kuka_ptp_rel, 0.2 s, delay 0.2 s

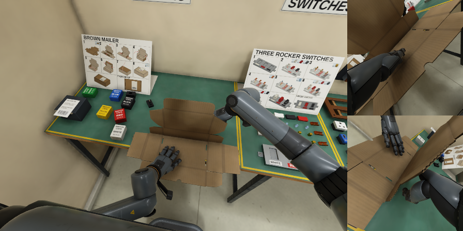R joints 38 35 -45 86 72 -74 -52, 556 -116 884, -1 -19 -98, -3 98 -19, 76, tips 21 57 116, 34 146 93, 6 153 102, -22 144 97. L joints -12 38 -56 115 -24 -52 59, 354 89 805, 4 0 -100, -97 25 -4, 30, tips 58 -103 74, 33 -144 96, 6 -155 98, -22 -145 97. Torso joints 766. Base. Head 10 52. Camera 123 13 1514, 61 11 -79, 17 -98 0

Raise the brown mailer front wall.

R: PTP_REL {A1 -0.87, A2 2.90, A3 1.62, A4 -1.80, A5 1.42, A6 -0.34, A7 -3.70}
R: GRIP(77.4)
R: SET_index({index_x 0.1, index_y -0.3, index_z 2.1})
L: PTP_REL {A1 0.03, A2 0.00, A3 0.01, A4 -0.03, A5 0.06, A6 0.02, A7 -0.01}
L: GRIP(15.0)
L: SET_middle({middle_x 0.0, middle_y 1.1, middle_z 1.0})
